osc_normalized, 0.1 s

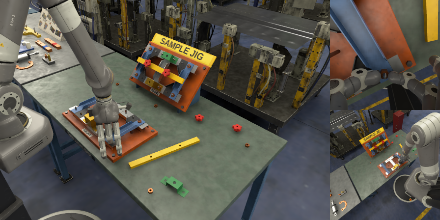R 337 -167 65, -5 -6 -100, -72 -69 8, 12, tips 0 -20 158, 30 94 176, 0 16 161, -30 99 175. Base. Camera -243 -761 812, 69 40 -60, 50 -86 1

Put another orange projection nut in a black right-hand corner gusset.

[0.000, 0.000, 0.000, 0.000, 0.000, 0.000, 0.78, 0.000, -0.007, 0.000, 0.000, 0.000, 0.000, 0.000, 0.013, 0.000, 0.000, 0.000, 0.000, 0.000, 0.000, 0.000]
